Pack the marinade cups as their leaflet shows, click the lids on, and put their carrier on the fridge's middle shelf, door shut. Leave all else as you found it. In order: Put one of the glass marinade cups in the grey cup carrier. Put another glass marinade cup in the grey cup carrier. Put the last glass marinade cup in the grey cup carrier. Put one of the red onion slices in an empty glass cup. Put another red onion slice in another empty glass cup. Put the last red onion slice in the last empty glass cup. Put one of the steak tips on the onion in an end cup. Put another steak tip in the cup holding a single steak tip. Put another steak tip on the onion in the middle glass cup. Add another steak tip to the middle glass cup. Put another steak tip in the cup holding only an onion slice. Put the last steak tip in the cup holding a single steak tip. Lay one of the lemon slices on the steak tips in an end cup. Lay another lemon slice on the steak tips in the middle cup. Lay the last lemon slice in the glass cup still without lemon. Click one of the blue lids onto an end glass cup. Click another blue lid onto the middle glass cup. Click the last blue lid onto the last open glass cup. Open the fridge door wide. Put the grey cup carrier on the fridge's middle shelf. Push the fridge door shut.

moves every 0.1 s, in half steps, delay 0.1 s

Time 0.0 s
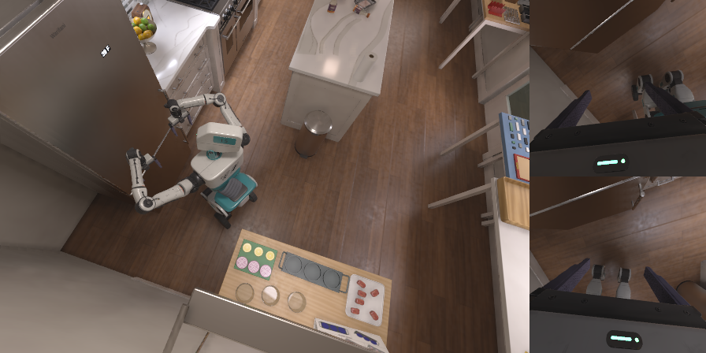C567 R378868491500600500568500573128e447814518 L336868401500600500567500574128e360813331

hold
R512510512502500502500 L492516502504500504500
R533526531504500506500 L480544508508500510500
R549538549506500508500 L470568513512500514500
R559546559510500510500 L462582515516500518500
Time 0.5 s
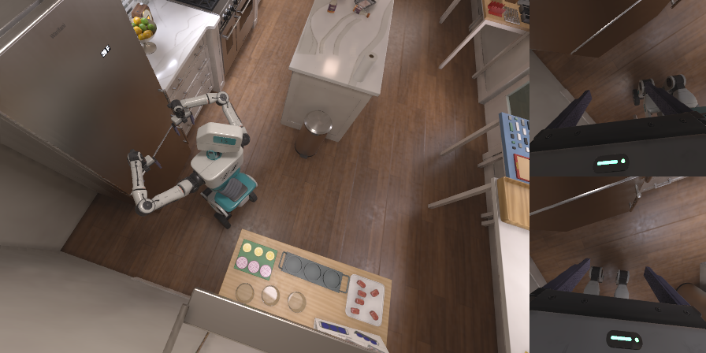C567 R383872495497600503568500573128e451815521 L333874402495600504567500574128e359816329

R559546557510500510500 L462582513516500518500
R553540549508500508500e573516536 L468570513514500516500
R547536545506500506500e565514526 L470562513512500516500e487586478
R547534545506500506500 L470562513512500516500e505544480
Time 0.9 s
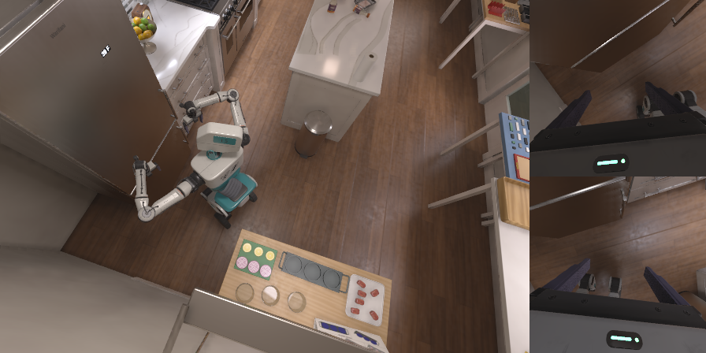C567 R395881507490599509568500574128e468819532 L326891405483597516567500574128e355834323

R547536547508500508500 L470564515514500516500e526488481
R551540551508500508500 L468566511514500516500
R557544555508500508500 L464574511514500516500
R564548560510500510500 L460582513516500518500
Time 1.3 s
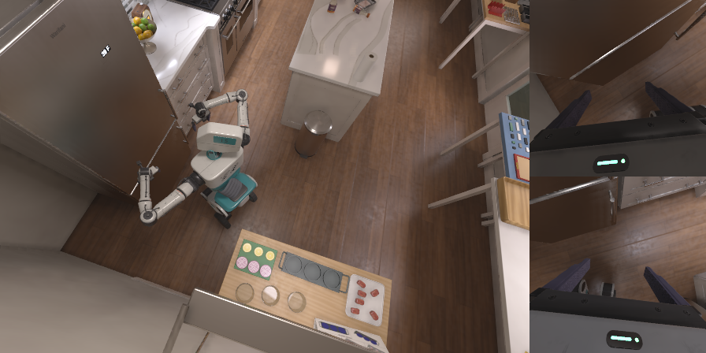C567 R406890518484598515568500574128e484824537 L319906408472593526568500574128e358837319

R568550564510502512500 L466574511516500518500
R568552566510502510500 L474558507512500516500
R568552566512500510500 L484534502
R566550564512500510500
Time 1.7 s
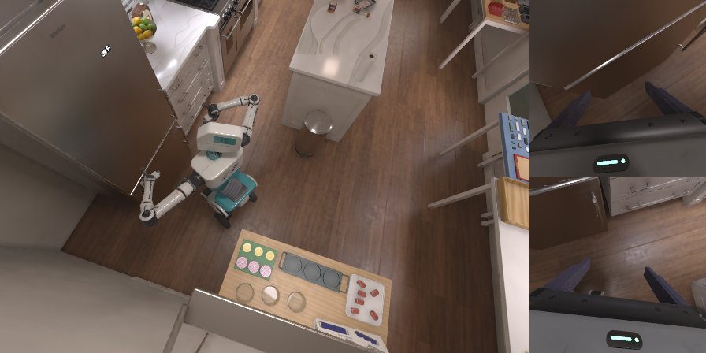C567 R421901532475594522568500573128e506837539 L312921411462586535568500573128e358838319

R568550564510500510500
R568550564510500512500
R568550564510502512500
R568548562510502510500
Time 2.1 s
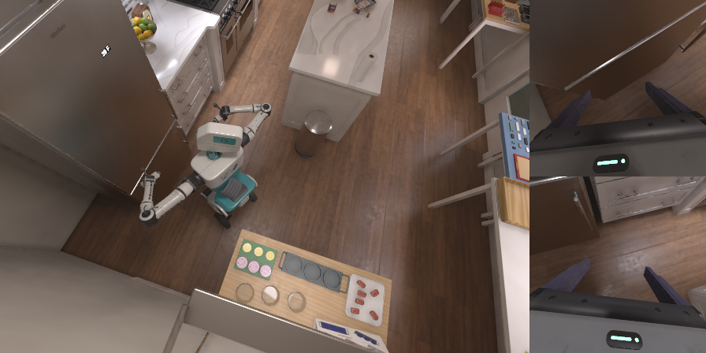C567 R435912546467590529568501574128e530851531 L312921410462586535568500573128e358838319

R559542555510500508500
R547534545508500508500e549532447
R527520527e527524469
Re508508492 L500500500502500500500
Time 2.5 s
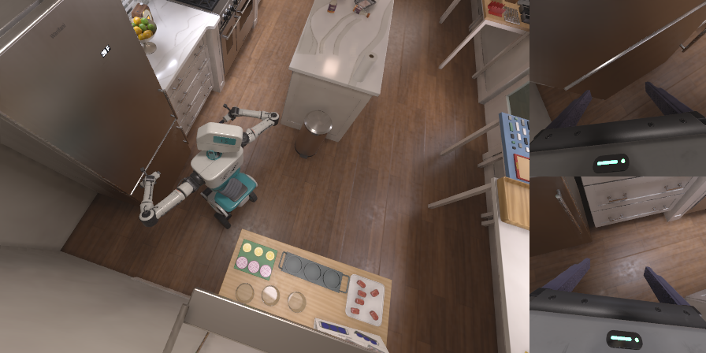C567 R447921557461586535568501574128e546860518 L312921410462586535568500573128e358838319

R500500500502502500500
hold
hold
hold
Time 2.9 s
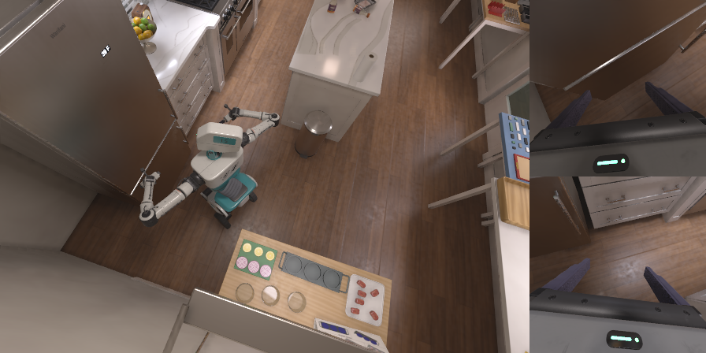C567 R447921558461585536568500573128e547861516 L312921410462585536568500573128e358837319

R500494500 L500496500
R500484500e498484502 L500486500e498488500
R500474500e500470502 L500472500e498474500
R500464500e500460500 L500462500e498462502
R500454500e500458500 L500454500e500456502
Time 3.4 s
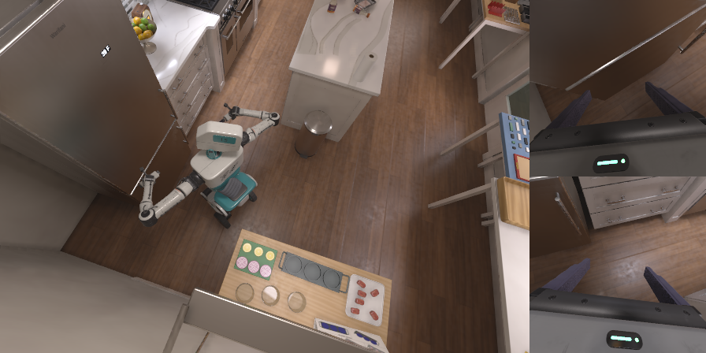C567 R447918557461585536568500573128e547858516 L312917410462585536568500573128e358834319

R500444500e500454500 L500446500e502452500
R500448500e500454500 L500448500e502452500
R500454500e500456500 L500452500e500454500
R500456500e500456502 L500458500e498456502
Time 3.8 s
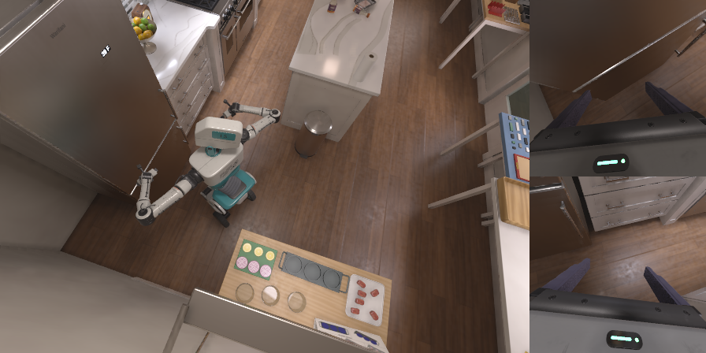C567 R447906557462585536568500573128e547848516 L312906410462585536568500573128e359824319

R500454500e500456500 L500456500e500456502
R500458500e500458502 L500458500e500460500
R500460500e498460502 L500460500e498460500
R500462500e500458500 L500460502e498460502
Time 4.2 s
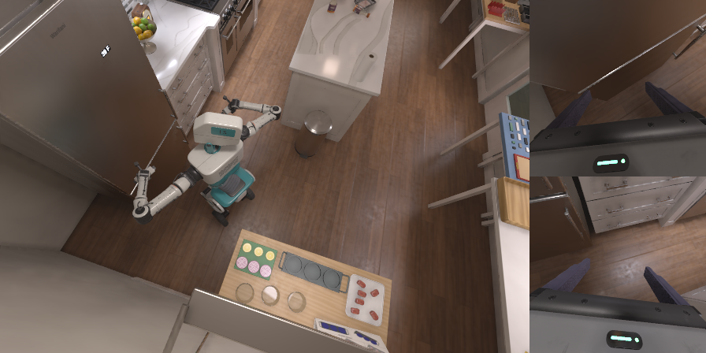C567 R447897558461585536568500573128e547839516 L312897410462585536568500573128e359814319

R500460500e500458500 L500460500e498460502
R500458500e500458500 L500458500e500458500
R500456500e500458500 L500458500e500458500
R500458500e500458502 L500458500e500458500
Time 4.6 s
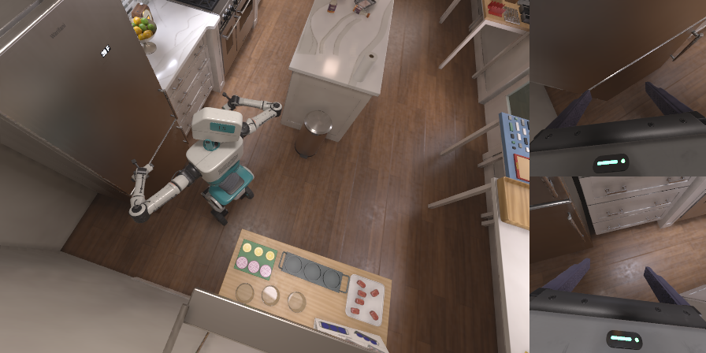C567 R447888558461585536568500573128e547829516 L312888411462585536568500573128e359805319

R500460500e500460502 L500460500e500460500
R500464500e500462502 L500462500e498462500
R500468500e500460500 L500468500e496464502
R500476500e500462500 L498476500e496470502
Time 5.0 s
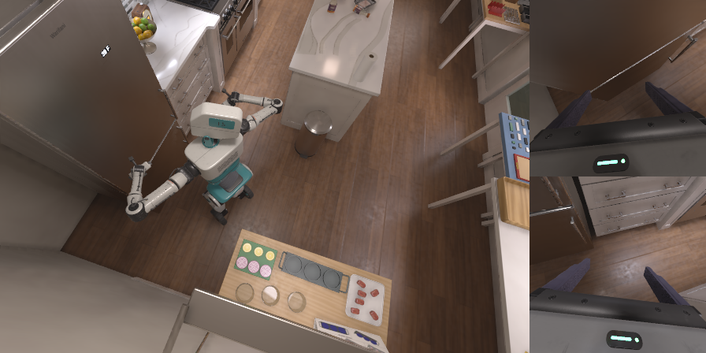C567 R447879557462585536568500573128e547821516 L312879411462585536568500573128e359796319

R500490500 L500488500e498484502
hold
hold
R500496500
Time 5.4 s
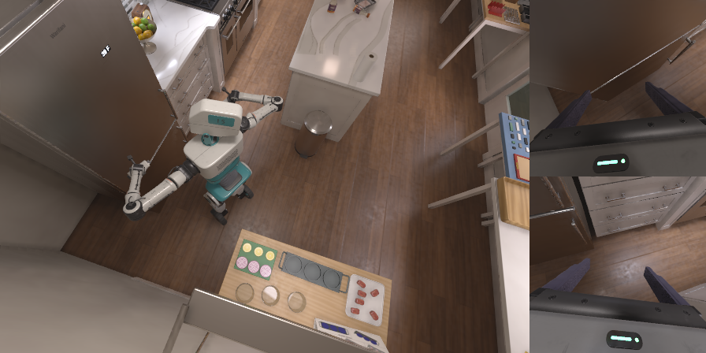C567 R447876558462585536568500573128e547815516 L312876411462585536568500573128e358792319

hold
hold
R500500500 E492504
E472514
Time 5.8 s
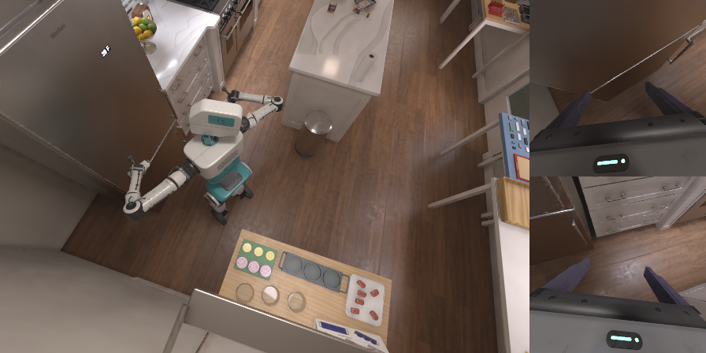C567 R447876558461585536568500573128e547816516 L312876411462585536568500573128e358792319

E443528
E412543
E384557
E362568
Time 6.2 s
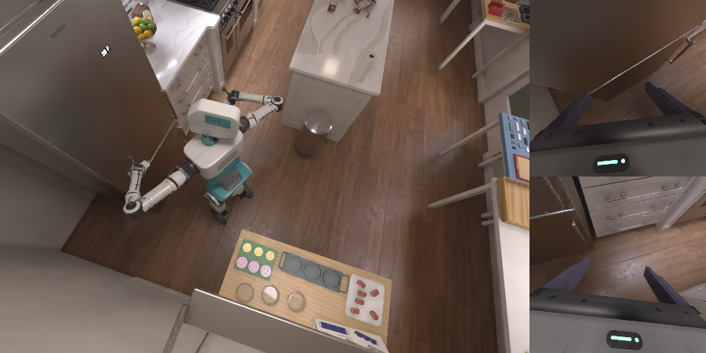C567 R447876558461585536568500573128e547816516 L312875411462585536568500573128e358792319

E349574
E345576
E351573
E367565
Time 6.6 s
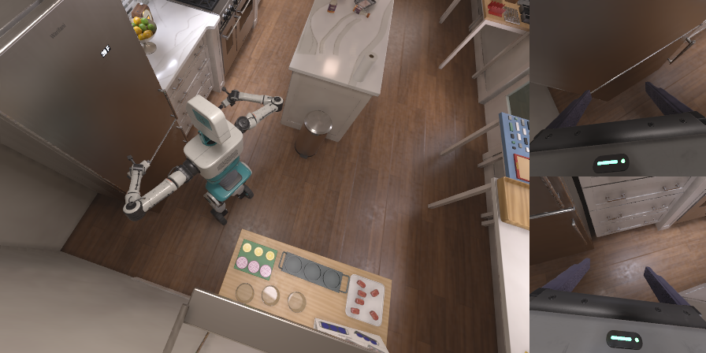C567 R447876557461585536568500573128e547816516 L312875411462585536568500573128e358792319

E391554
E422539
E455522
hold
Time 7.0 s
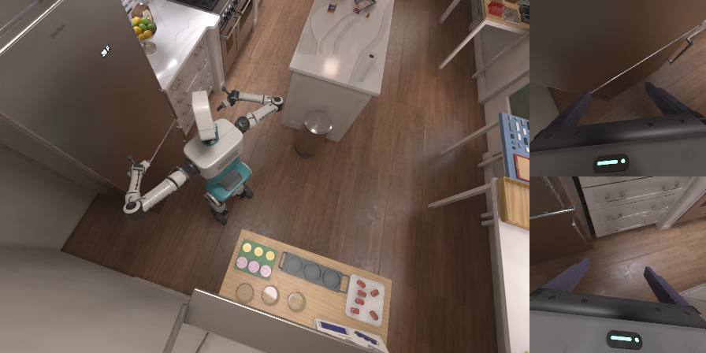C567 R447876558461585536568500573128e547816516 L312875411462585536568500573128e358792319

hold
hold
hold
hold
hold
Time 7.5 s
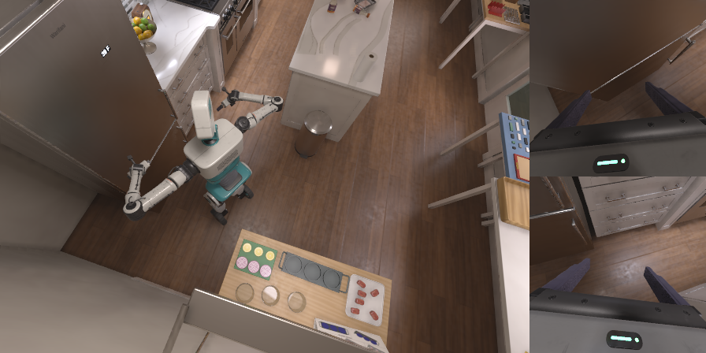C567 R447876557461585536568500573128e547816516 L312875411462585536568500573128e358792319

hold
B500500497
B500500491
B500500485
L500500500 B500500480
B500500475
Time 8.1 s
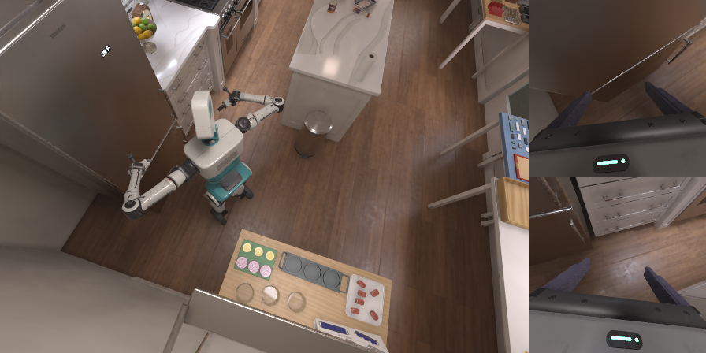C567 R451876558462585537570500571128e549816514 L312875414463585537570500572128e356792321

R502500500 B500500469
L500500502 B500500463
B500500458
B500500454
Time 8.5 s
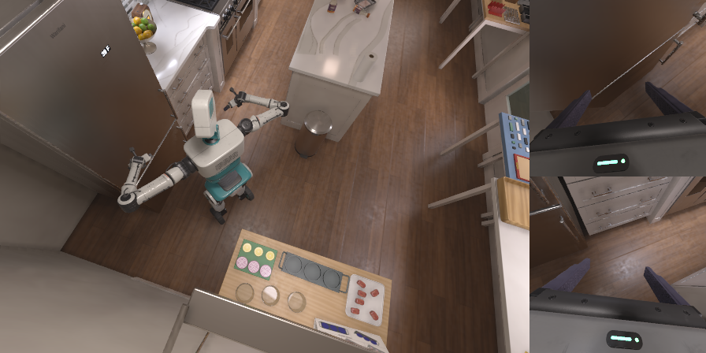C567 R465876558466585540576500565128e558816505 L312876428466585540576500565128e348793331

B500500449
B500500444
R502500500 B500500440
B500500436
